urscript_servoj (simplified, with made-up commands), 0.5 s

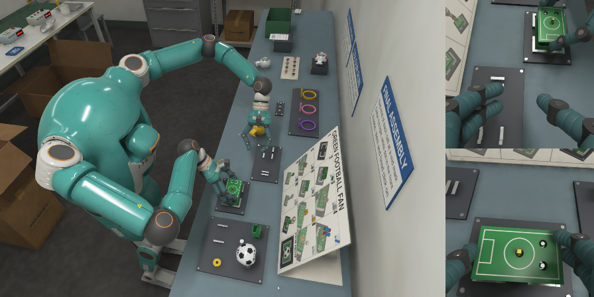R joints 78 31 -77 116 -148 95 1, 457 -4 53, 61 1 -79, 11 -99 7, 87, tips 0 -55 146, 12 45 147, -12 53 147. L joints 83 68 -77 89 -56 58 -153, 517 168 107, 1 -58 -82, -100 -1 0, 37, tips 0 28 145, 12 -26 147, -12 -27 147. Torso joints 471. Base. Camera 618 -634 936, -20 67 -72, 97 23 -6
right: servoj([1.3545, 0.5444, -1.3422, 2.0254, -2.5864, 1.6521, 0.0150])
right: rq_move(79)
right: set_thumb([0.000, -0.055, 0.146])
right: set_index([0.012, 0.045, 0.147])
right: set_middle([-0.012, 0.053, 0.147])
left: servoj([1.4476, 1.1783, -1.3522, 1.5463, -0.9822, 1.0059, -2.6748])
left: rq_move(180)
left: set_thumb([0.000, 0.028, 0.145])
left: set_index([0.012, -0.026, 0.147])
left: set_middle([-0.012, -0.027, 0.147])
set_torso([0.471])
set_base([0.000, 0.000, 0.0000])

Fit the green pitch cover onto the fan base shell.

right: servoj([1.3435, 0.5410, -1.3541, 2.0141, -2.6029, 1.6385, 0.0172])
right: rq_move(108)
right: set_thumb([0.000, -0.051, 0.145])
right: set_index([0.012, 0.046, 0.147])
right: set_middle([-0.012, 0.046, 0.147])
left: set_middle([-0.012, -0.026, 0.147])
set_base([0.000, 0.000, 0.0001])
